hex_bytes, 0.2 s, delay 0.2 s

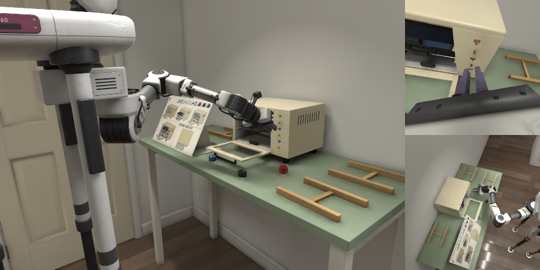R 269 266 1093, 69 52 50, 71 -33 -62, 13. Base. Camera 430, -1 25 97, 100 4 0

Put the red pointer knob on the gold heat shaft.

73E7D9802B067E157E74C800800800
